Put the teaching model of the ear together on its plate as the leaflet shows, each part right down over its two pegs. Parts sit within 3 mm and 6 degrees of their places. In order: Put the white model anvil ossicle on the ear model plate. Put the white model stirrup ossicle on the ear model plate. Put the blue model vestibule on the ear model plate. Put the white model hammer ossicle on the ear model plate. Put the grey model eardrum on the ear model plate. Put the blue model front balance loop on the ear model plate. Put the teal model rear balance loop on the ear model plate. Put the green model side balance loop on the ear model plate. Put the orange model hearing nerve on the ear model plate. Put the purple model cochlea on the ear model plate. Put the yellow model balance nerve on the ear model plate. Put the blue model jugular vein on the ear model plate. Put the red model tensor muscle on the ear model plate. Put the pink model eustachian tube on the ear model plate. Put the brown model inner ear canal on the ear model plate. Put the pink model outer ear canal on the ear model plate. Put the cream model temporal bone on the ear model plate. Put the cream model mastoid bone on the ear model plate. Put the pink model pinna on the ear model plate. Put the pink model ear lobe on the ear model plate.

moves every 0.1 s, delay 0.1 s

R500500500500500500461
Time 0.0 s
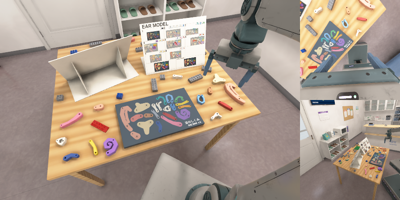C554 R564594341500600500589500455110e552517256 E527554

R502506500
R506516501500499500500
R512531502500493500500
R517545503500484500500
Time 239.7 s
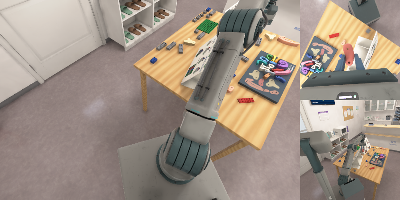C558 R616612408499598479400500507029e565561350 E484558

B560496432
B564495427
R501500500 B566495424
B566495426
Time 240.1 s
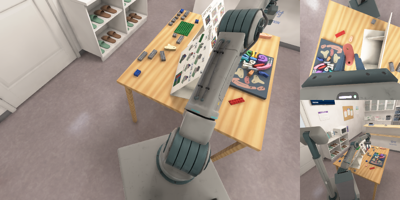C558 R616612408499598479400500508029e565561350 E484558

B563495428
B560496431
B554496439
B547497447
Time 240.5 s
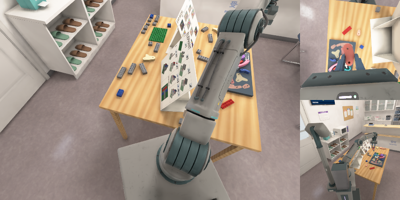C558 R617612408498598479400500508029e565561350 E484558

B539498456
R500499499 B530498468
B519499479
R499499499 B508499491
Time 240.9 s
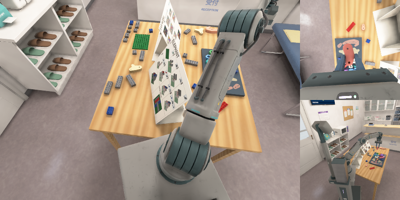C558 R617612408498598479400500508029e565561349 E484558

R498499499500499500500
hold
hold
hold
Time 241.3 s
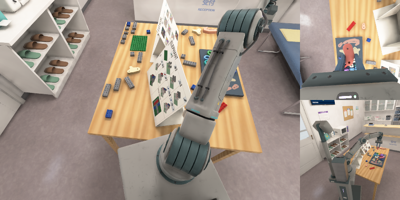C558 R616612408499598479400500507029e565561350 E484558

hold
hold
hold
hold
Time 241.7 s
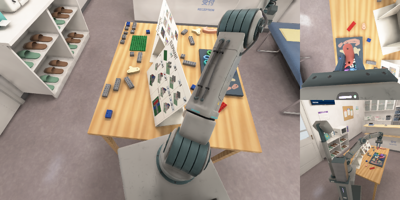C558 R616612408498598479400500507029e565561350 E484558

hold
R499510500 B500500500
R499522501
R499537501
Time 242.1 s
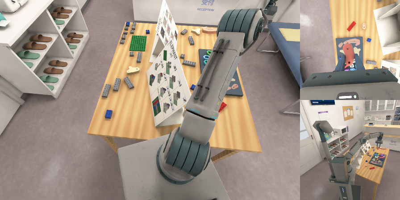C558 R616614408499598479400500507029e564561350 E484558

R499549501500499500500
R499556501
R499558501500499500500
R499558501500498500500
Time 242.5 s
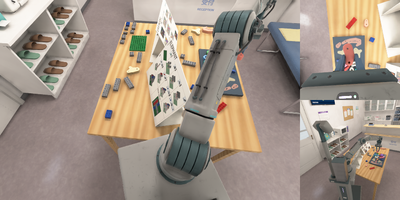C558 R615634409498598479400500506028e563564353 E484558

R499559501
R499558502
R499557502501499499500
R499550501
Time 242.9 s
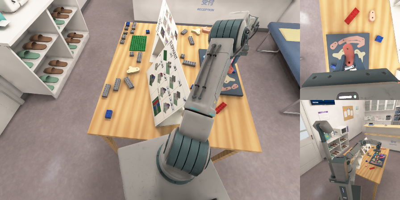C558 R615659409499598479400499504028e563574357 E484558

R499541500500499500500
R500529500
R500519500
R500509501
